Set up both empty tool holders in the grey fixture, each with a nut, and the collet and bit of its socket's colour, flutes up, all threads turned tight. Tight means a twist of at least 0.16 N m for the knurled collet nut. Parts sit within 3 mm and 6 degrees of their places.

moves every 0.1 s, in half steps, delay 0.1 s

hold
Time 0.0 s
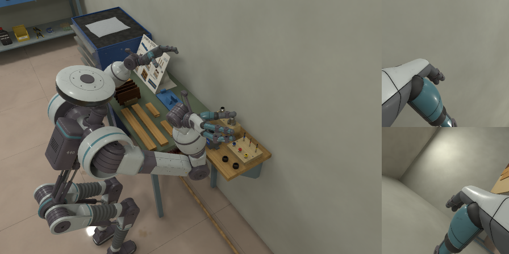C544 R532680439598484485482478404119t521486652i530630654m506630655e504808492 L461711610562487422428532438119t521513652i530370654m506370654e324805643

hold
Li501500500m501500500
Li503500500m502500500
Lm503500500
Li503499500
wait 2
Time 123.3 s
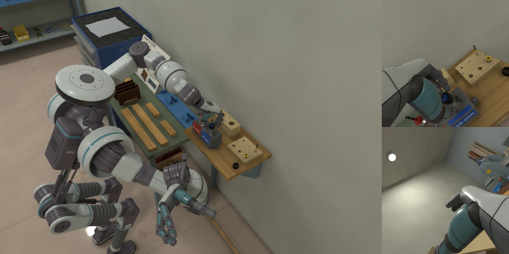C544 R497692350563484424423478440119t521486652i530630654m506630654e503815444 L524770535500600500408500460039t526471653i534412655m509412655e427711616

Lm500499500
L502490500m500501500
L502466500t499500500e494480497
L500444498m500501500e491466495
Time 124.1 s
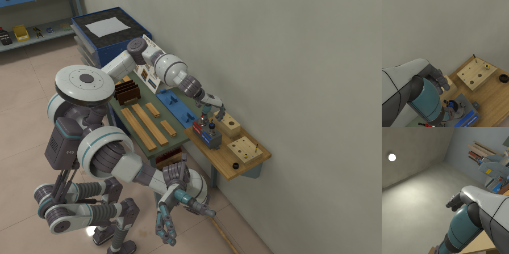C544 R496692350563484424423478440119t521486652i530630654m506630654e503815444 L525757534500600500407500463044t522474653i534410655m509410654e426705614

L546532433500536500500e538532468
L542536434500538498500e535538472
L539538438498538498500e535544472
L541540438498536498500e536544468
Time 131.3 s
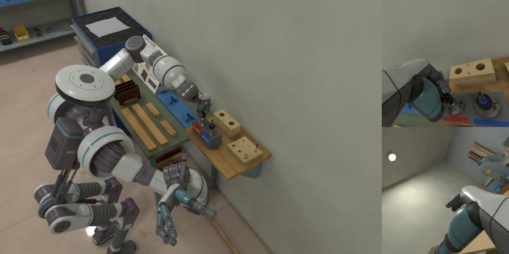C544 R497692350563484424423478440119t521486652i530630654m506630654e503815444 L512766554501600500450501413024t522465653i534421655m508420655e423703617

L500510500
L500510500e498498502
L500510500
hold
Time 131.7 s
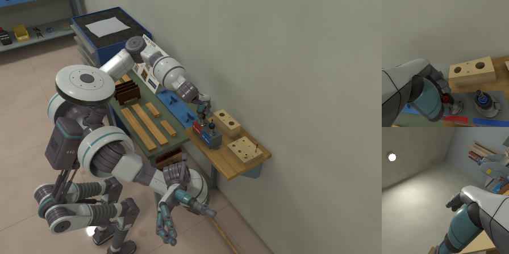C544 R497692350563484424423478440119t521486652i530630654m506630654e503815444 L512768554501600500450501413024t522465653i534421655m508420655e423704617

hold
L500500500
hold
hold
Lm500508497
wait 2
L500502500500544500500t500486496m500507497
L498502500500586500500t500491498i499505499m500505498e442524570
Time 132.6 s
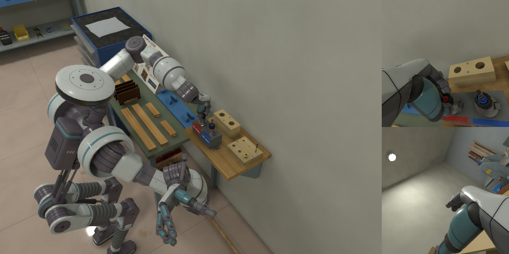C544 R497692350563484424423478440119t521486652i530630654m506630654e503815444 L512768554500600500447501415024t522465653i534421655m508420655e423704617

L496504504498602500500t500497499i500502499m500502499e431534579
L498502502498594500500t500501500i500499500m500500501
L500502500498526498500m500499500e479516524
L500502500498446498500t499501500i500499500m500499500
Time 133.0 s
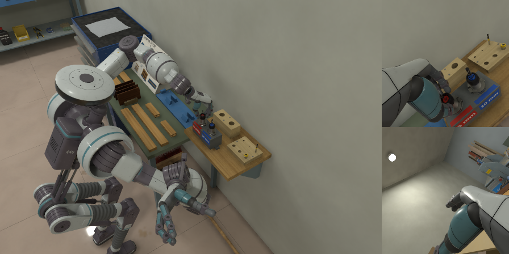C544 R496692350563484424423478440119t521486652i530630654m506630654e503815445 L512768555500600501406500465027t522466653i534420655m508419655e411710631

L502500496500404500500t500501500m500499500e562462428
L502502496500392502500t500503500i500497500m500497500
L500500498502390502500t500506500i499492500m500493499e573468406
L500500500502390502500t500498500i499502500m501501499e564452396
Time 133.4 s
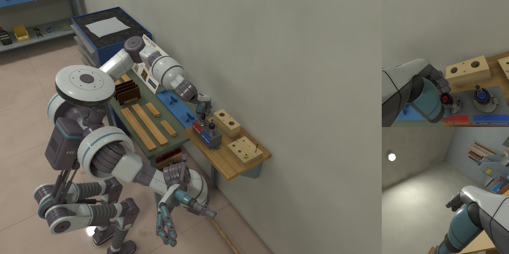C544 R497692349563485424423478440119t521486652i530630654m506630654e503815444 L512769554500600499451499413032t521468653i534417655m509416655e421705620

L500498500504388500500t500497500i499502500m501501500e552440391
L502498498504388502500t501492499i500506499m500505499
L502498498502390502500t501486497i499507498m499508498e548506429
L502502502502396502500t502479494i499511497m499511496e534490433
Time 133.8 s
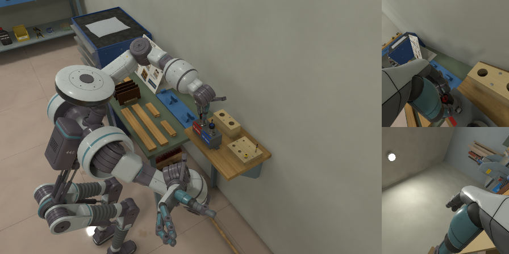C544 R496692349563485424423478440119t521486652i530630654m506630654e503815444 L512768554501600499531499405028t522465653i534418655m509416654e433698600

L500500500502464502500t502481494i498511497e511490471
L498498498502550502500t503480494m500509497e489508525
L496500500500598502500t502482495e475524564
L498498502500610500500t501483495
